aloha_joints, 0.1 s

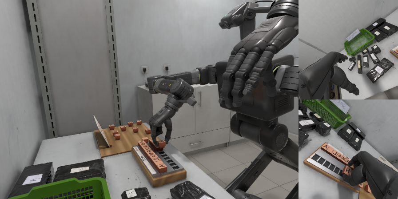R joints 93 18 -87 107 47 -92 88, 507 12 86, 0 0 -100, 100 -3 0, 13, tips 15 27 124, 16 65 125, 6 45 63, -10 43 56, -22 42 51. L joints 120 70 -73 97 85 -92 26, 497 398 336, 0 0 -100, -100 0 0, 96, tips 15 12 123, 21 -106 124, 4 -106 125, -13 -107 122, -28 -104 102. Torso joints 183. Base. Camera 808 664 415, -36 -91 -21, -92 38 -5
[2.101, 1.229, -1.276, 1.698, 1.482, -1.614, 0.452, 1.00, 0.015, 0.012, 0.123, 0.021, -0.106, 0.124, 0.004, -0.106, 0.125, -0.013, -0.107, 0.122, -0.028, -0.104, 0.102, 1.616, 0.310, -1.513, 1.863, 0.819, -1.611, 1.544, 0.13, 0.015, 0.027, 0.124, 0.016, 0.065, 0.125, 0.006, 0.045, 0.063, -0.010, 0.043, 0.056, -0.022, 0.042, 0.051, 0.183, 0.000, 0.000, 0.000]

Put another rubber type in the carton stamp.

[2.101, 1.229, -1.276, 1.698, 1.482, -1.614, 0.452, 1.00, 0.015, 0.012, 0.123, 0.021, -0.106, 0.124, 0.004, -0.106, 0.125, -0.013, -0.107, 0.122, -0.028, -0.104, 0.102, 1.585, 0.312, -1.535, 1.857, 0.782, -1.595, 1.558, 0.00, 0.016, 0.039, 0.121, 0.017, 0.053, 0.122, 0.006, 0.045, 0.063, -0.010, 0.043, 0.056, -0.022, 0.042, 0.051, 0.183, 0.000, 0.000, 0.000]
